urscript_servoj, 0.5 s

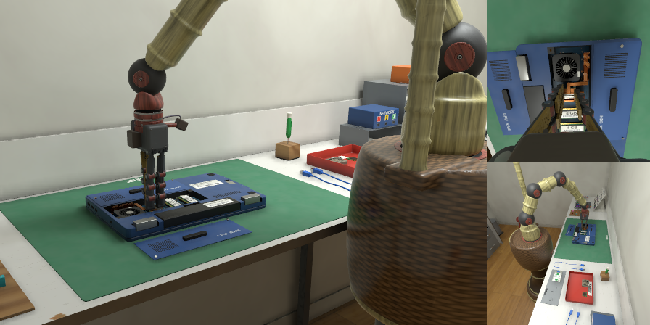R joints -42 31 37 74 0 38 -45, 494 423 47, 0 -1 -100, 100 -5 0, 22. Torso joints 263. Base. Camera -498 965 448, 74 -61 -27, -63 -78 2
servoj([-0.7399, 0.5368, 0.6475, 1.2984, -0.0027, 0.6600, -0.7816])
rq_move(212)
set_torso([0.263])
set_base([0.000, 0.000, 0.0000])

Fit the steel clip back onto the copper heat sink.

servoj([-0.7388, 0.5540, 0.6559, 1.2936, -0.0023, 0.6417, -0.7831])
rq_move(255)
